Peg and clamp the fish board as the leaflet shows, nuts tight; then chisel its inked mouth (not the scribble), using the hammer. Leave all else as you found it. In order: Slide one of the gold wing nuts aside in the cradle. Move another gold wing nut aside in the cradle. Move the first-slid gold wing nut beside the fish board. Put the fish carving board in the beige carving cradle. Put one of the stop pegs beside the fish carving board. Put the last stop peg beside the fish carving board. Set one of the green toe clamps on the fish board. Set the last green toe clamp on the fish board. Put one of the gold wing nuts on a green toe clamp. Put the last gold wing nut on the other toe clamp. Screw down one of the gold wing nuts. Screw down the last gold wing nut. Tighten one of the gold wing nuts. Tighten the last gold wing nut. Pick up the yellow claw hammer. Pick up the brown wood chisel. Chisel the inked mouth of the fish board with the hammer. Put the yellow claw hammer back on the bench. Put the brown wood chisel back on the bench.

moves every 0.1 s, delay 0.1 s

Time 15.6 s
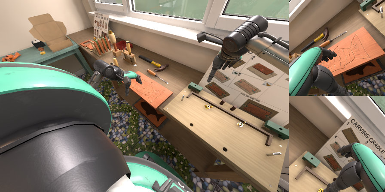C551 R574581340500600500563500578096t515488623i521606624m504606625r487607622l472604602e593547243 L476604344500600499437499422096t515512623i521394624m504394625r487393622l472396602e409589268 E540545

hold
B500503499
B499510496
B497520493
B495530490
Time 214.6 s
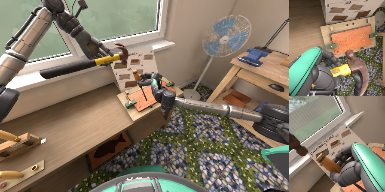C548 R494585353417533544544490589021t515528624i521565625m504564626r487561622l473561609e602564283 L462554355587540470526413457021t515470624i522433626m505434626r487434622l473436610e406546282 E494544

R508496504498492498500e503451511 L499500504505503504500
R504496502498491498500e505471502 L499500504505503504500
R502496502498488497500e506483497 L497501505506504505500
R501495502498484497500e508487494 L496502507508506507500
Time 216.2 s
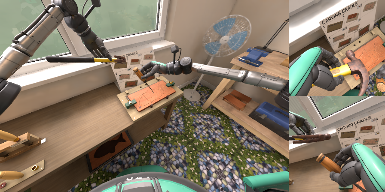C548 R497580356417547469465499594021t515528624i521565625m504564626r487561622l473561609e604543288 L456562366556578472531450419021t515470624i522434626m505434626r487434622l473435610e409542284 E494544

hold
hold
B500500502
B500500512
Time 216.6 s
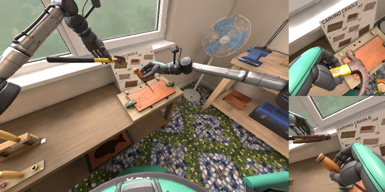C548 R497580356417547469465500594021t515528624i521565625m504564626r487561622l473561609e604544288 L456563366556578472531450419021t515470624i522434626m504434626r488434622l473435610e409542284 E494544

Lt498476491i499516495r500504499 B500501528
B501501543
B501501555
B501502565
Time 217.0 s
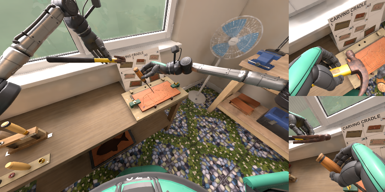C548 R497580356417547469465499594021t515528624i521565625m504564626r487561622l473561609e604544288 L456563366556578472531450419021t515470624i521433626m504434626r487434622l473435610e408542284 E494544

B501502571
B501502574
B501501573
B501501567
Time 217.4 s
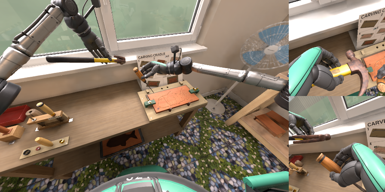C548 R497580355417547469465500594021t515528624i521565625m504564626r487561622l473561609e604544288 L456563366556578472531450419021t515470624i521433626m504434626r487434622l473435610e409542283 E494544

Rt502524492r501497499 B501501558
B500502547
B500501533
B500500517
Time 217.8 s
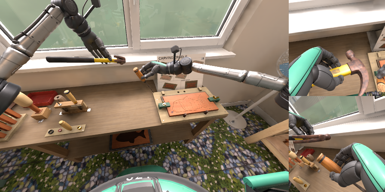C548 R497580355417547469465500594022t515528624i521565625m504564626r487561622l473561609e604543288 L456563366556578472531450419021t515470624i521433626m504434626r487434622l473435610e409542283 E494544

hold
hold
hold
Lt499477491m500506498l500503499
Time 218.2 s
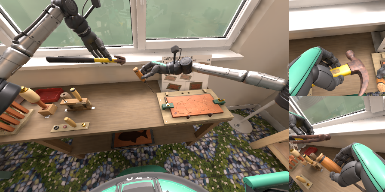C548 R497580356417547469465500594022t515528624i521565625m504564626r487561622l473561609e604543288 L456563366556578472531450419021t515470624i521433626m504434626r487434622l473435610e409542284 E494544

hold
hold
hold
hold
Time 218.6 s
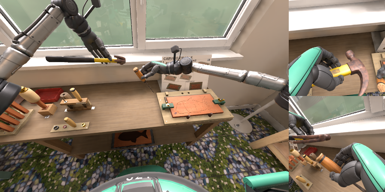C548 R497580356417547469465500594022t515528624i521565625m504564626r487561622l473561609e604544288 L456563366556578472531450419021t515470624i521433626m504434626r487435622l472436609e409542284 E494544

R500503499e500512499 L500501499e502508501
R500510499e501531497 L499509500e505521504
R500520500e501546496 L500519500e506533506
R501526501499500500500e500552496 L500526501499500500500e506539506
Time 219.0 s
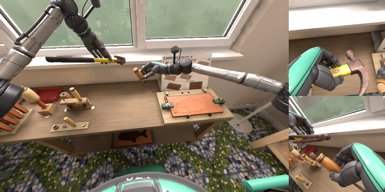C548 R497580355417547469464499593022t515528624i521565625m504564626r487561622l473561609e604548287 L456563366556578473531450419021t515470624i521433626m504434626r487435622l472436609e410544284 E494544

R500527500e498552496 L500526501e505539506
R500524499e499546497 L500522499e504536506
R500519498e499540498 L500517498e503533506
R500517498e498539498 L500516498e503532506
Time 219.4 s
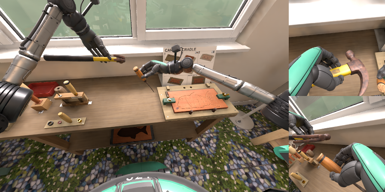C550 R498582351417547468465501594022t515528624i521565625m504564626r487561622l473561609e604558282 L456564362556578472531449420021t515470624i521433626m504434626r487435622l472436609e412550282 E494544

R500516498e497540498 L500514499e504531507
R500511499e497539499 L500509499501500500500e505528508
R500502499501500500500e496528498 L500501498e505518506
R500497499e497513498 L500495498e504506502
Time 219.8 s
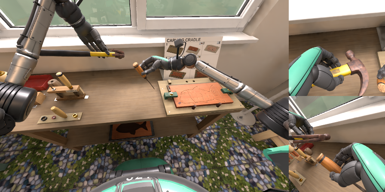C552 R498578347417547469465500594022t515528624i521565625m504564626r487561622l473561609e604564277 L457561358556578472531449420021t515470624i521433626m504434626r487435622l472436609e414553281 E494544

hold
hold
hold
R496503501501501495500 L492500505505502501500
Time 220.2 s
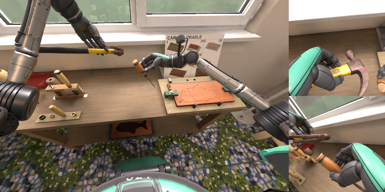C553 R499576347417547469465499594022t515528624i521565625m504564626r487561622l473561609e603566276 L457559357556578473531450419021t515470624i521433626m504434626r487435622l472436609e415554281 E494544

R491506501503502489500 L485500509511505501500
R487507501505502485500 L478500511515506501500
R485508501506503483500 L476500512518507501500t500476490l501502499
R485508501507503482500 L475500513519507502500
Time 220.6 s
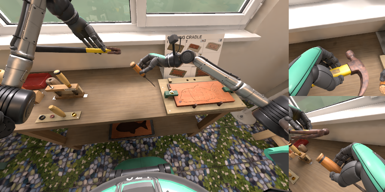C553 R496578347422556472466500594022t515528624i521565625m504564626r487561622l473561609e602564279 L453560360554581478527458413021t515470624i521434626m504434626r487435622l472436609e412555279 E494544

R485508501507503482500 L475500514519507502500
R485509501506504482500 L476501514518507502500
R485509502506504482500 L476501513518507502500t499476491l500501500
R485508502506503482500 L479500511516506501500
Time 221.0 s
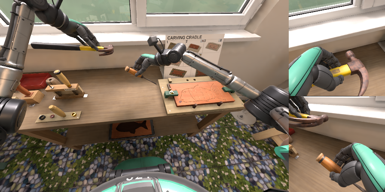C553 R490584349441578482471500596022t515528624i521565625m504564626r487561622l473561609e596561286 L441561368549587497517487402021t515470623i521434626m504434626r487435622l473436609e406560273 E494544

R485509501506503482500 L483499508513504501500
R484510501507503482500 L491498504508502501500
R483511501507503482500
R480515501506503482500 L500498499
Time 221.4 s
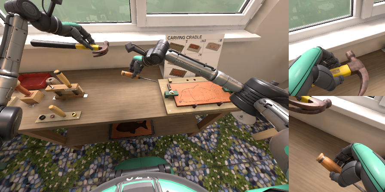C553 R484589350462592492475498597022t515528624i521565625m504564626r487561622l473561609e585559293 L434562372548587510510505401021t515470624i521434626m504434626r487435622l472435609e403563270 E494544

R475521502506503483500e459495514
R469529503505503486500e455500511
R465535503504502490500e453506506
R464540503502501495500e456512501
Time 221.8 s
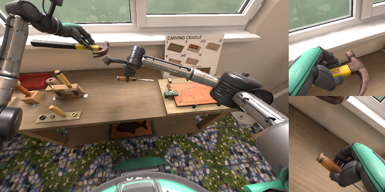C553 R475598352485599501479495598022t515528624i521565625m504564626r487561622l473561609e568558298 L434562372548587510510506401021t515470624i521434626m504434626r487435622l472435609e403563269 E494544

R465538503e460512497
R472533502
R479525501
R488514500
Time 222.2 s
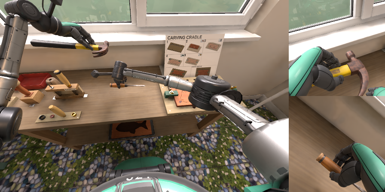C553 R462612353490599503479495598022t515528624i521565625m504564626r487561622l473561609e552562298 L434562372548587510510506401021t515470624i521434626m504434626r487435622l472435609e403563269 E494544

R496505499
hold
hold
R500508500500499500500
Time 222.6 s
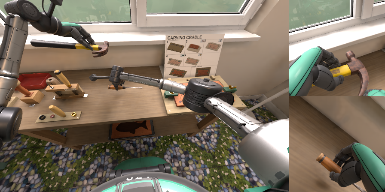C553 R458617354490599503479495598022t515528624i521565625m504564626r487561622l473561609e548564297 L434562372548587510510506401021t515470624i521434626m504434626r487435622l472435609e403563269 E494544

R500517500499498499500
R500519500499498499500 L500497499t501476491i499515496
R501514500
R501511499
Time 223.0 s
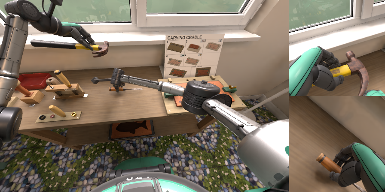C553 R457622354490600502477496597022t515528624i521565625m504564626r487561622l473561609e547565296 L434562372548587510510506401021t515470624i521434626m504434626r487435622l472435609e403563269 E494544

R500509499
R500506499
hold
Lt501477492i500514496m500505499
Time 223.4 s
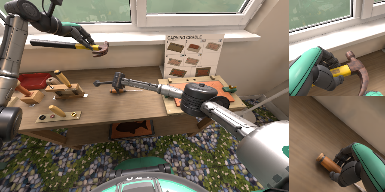C553 R457627354490599502477496597021t515528624i521565625m504564626r487561622l473561609e546567295 L434562372548587510510506401021t515470624i520434626m504434626r487435622l472435609e403563269 E494544

hold
Rt500518495i499489497m501494498r500498499
Rt500506499i500496499m500498499r500499500 Lt500478492l500501500
Rt500499500i500501500m500501500r500501500l500501500
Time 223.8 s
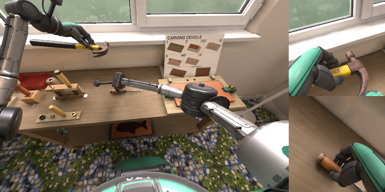C553 R457627354490599502477496597022t515528624i521565625m504564626r487561622l473561609e546567295 L434562372548587510510506401021t515470624i520434626m504434626r487435622l472435609e403563269 E494544

Rt500499500i500501500m500501500r500502500l500502500
Rt500499500i500502500m500502500r500502500l500503500 Lt500479493i500513496m501504499
Rt500498500i500502500m500502500r500503500l500503500
Rt500495500i500506500m500507500r500507500l500507500
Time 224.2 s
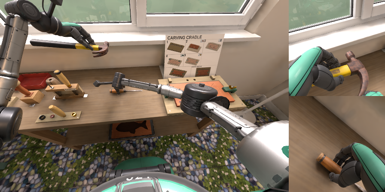C553 R458627354490600502477496597026t515525625i521568625m504566626r487563622l473564609e546567295 L434562372548587510510506401022t515471624i520434626m504434627r487435622l472435609e403563269 E494544

Rt500492500i500509500m500509500r500509500l500512500
Rt500494500i500506500r500510500l500512500 Lr500503499
Ri500502500
hold
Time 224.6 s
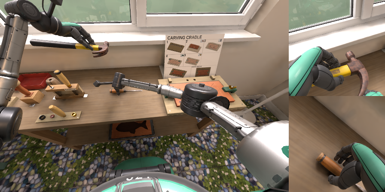C553 R458627354490600502477496597042t515518625i521576625m504575626r487574622l473576609e546567295 L434562372548587510510506401022t515471624i520434626m505434627r487435622l472435609e403563269 E494544

hold
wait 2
R500486499t500496500i500505500m500505499r500505500l500504500
R502473499t500494500i500507500m500507499r500507500l500505500e507488506
R509468498e514486508
